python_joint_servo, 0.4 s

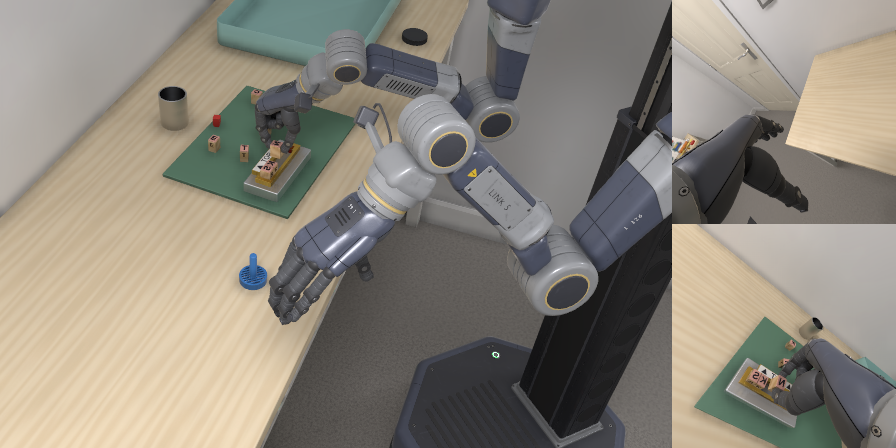R joints 65 7 -49 106 -15 -80 33, 431 -378 90, 0 0 -100, 66 -76 0, 7, tips 15 30 124, 16 59 126, 7 45 63, -10 43 56, -22 42 51. L joints -7 46 -6 90 -3 -100 11, 583 120 271, 0 0 -100, -100 0 0, 96, tips 15 12 123, 21 -106 124, 4 -106 125, -13 -107 122, -28 -104 102. Torso joints 651. Base. Camera 900 698 985, -36 -64 -68, -90 44 7
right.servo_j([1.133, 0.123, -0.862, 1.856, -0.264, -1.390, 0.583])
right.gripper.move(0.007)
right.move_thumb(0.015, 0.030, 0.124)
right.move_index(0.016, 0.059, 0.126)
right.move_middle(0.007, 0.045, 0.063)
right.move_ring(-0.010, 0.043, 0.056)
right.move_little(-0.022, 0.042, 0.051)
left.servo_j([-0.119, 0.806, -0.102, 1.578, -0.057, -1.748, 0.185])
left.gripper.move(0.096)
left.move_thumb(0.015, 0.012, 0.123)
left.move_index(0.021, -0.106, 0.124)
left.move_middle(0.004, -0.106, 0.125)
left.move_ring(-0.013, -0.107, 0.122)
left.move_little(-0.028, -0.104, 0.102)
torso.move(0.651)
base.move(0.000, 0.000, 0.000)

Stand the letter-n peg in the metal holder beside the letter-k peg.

right.servo_j([1.137, 0.095, -0.858, 1.838, -0.298, -1.340, 0.603])
right.gripper.move(0.000)
right.move_thumb(0.016, 0.045, 0.119)
right.move_index(0.018, 0.045, 0.120)
right.move_middle(0.007, 0.044, 0.063)
right.move_little(-0.021, 0.041, 0.051)
